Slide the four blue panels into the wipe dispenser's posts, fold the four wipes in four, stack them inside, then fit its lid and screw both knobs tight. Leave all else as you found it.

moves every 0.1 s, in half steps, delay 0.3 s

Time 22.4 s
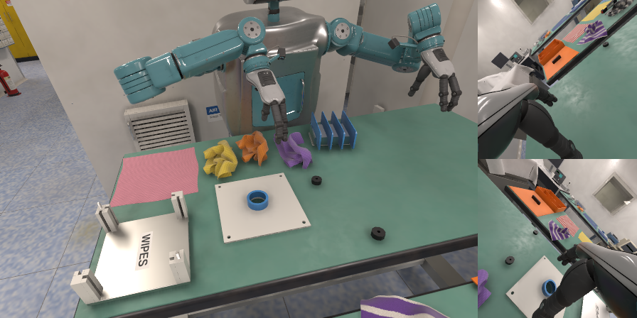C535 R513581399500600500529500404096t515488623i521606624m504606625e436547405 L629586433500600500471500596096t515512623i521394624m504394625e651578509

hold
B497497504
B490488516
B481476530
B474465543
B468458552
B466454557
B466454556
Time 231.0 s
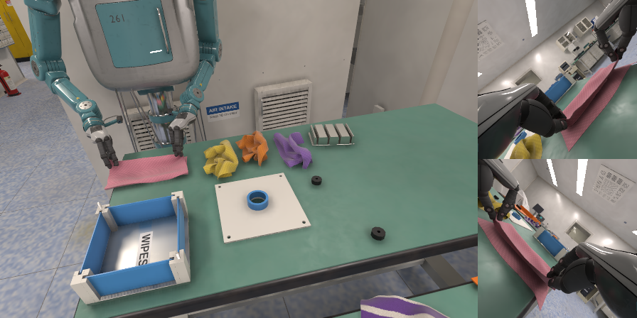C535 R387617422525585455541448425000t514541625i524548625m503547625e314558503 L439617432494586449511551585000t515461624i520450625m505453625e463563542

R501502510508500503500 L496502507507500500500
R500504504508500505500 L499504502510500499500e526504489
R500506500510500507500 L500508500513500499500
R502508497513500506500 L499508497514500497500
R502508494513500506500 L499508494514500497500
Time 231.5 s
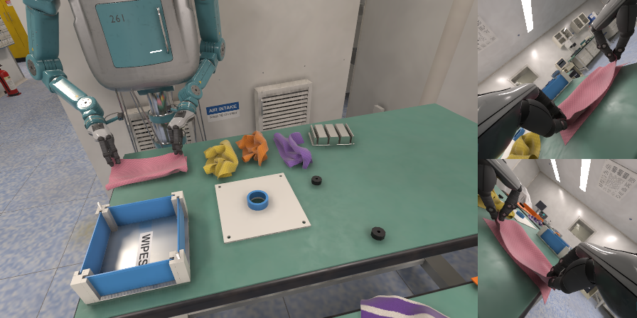C535 R387617426523588459542453422000t514541625i524548625m503547625e311557502 L437617435494589454511546588000t515461624i520450625m505453625e466563543

R501508491512500508500 L501506491513500499500
R503506488510500507500 L503506488512500500500e527508470
R503504488507500504500 L503504488510500499500e522506474
R501502491506500502500 L501502491e513504480
L499500494503500499500e505502492
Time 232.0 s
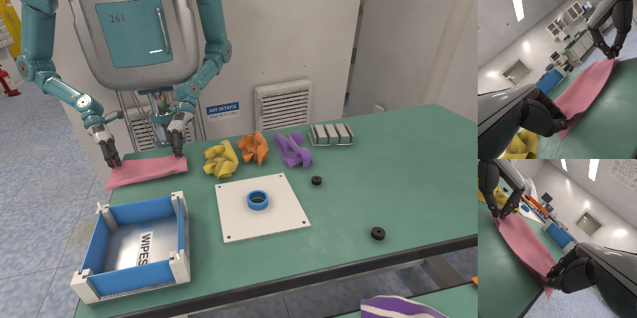C535 R387619425518593469545464418000t514541625i524548625m503547625e309556493 L438619434496593465512536593000t515461624i520450625m505453625e472564538

R501500498502500501500 L501500498
hold
hold
hold
R499498502t502516494i496490496m501496498 Lt502484495i500510496m500505498
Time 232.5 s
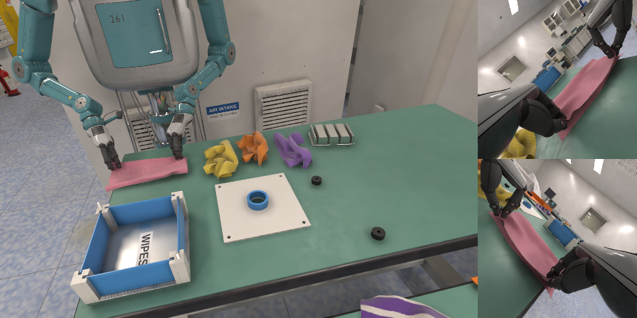C535 R388620423515595473545469416000t514541625i524548625m503547625e309556489 L438620433497595469512531594000t515461624i520450625m505453625e475565533

Rt501505497i497499499m501505500 Lt501494497i501500499m499495499
R500498500t501490500i498512501m500515501 L501498503t500508500i501487501m499485501
R500498500t501483500i498519500m501520501 Lt500515500i500482501m500480501
R500496500t502482500i499521500m500516499 L500498500t500517501i500481500m500486500
R499496502t500489500i499514499m500511499 L499496502t500510500i500489499m500490499
R495496508t500496500m500505500 L502496508t500504500i500496499m500495499
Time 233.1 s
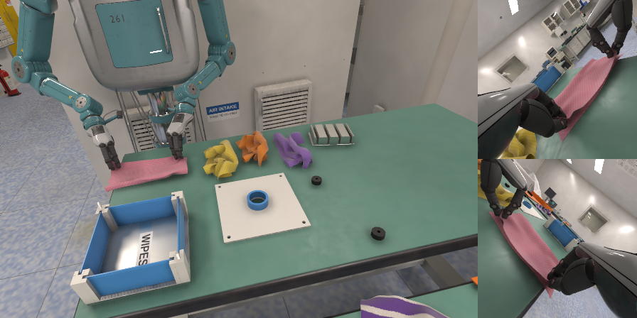C535 R388620423515595473545469416000t513539624i522551626m504552625e309556489 L438620433497595469512531594000t515461624i521447626m504448625e476565533

R489496514i500501500 L506496516
R485494519 L508494522
R483490522499498502500 L508490529
R480486527499494502500 L508484532499504502500
R480480527500492500500 L509478534499508502500
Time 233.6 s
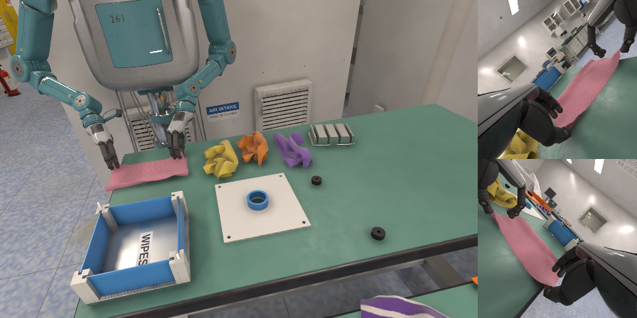C535 R386619425515595473545469416032t515523624i521570625m504570625e307555490 L439619435497595469512531594031t515476624i521430625m504430625e476565535

R480474527500492500500 L507472533500510500500
R481468526500492500500 L509468530502510501500
R481466519500490500500 L511466524502510501500
R484468511500490500500 L511470516500508500500
R491480503 L506480509500506500500
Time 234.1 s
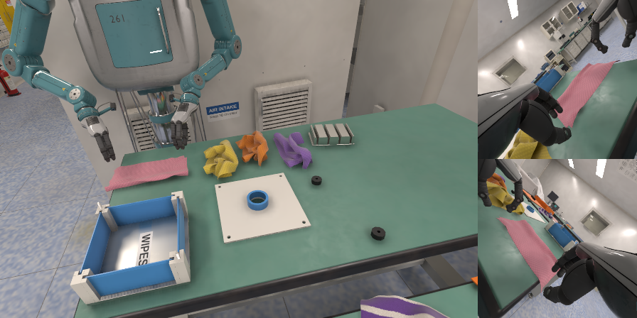C535 R381614432516595473549469419032t515523624i521570625m504570626e300550493 L441614443495595469516531594032t515477624i521430625m504430625e483561542

hold
hold
hold
hold
hold
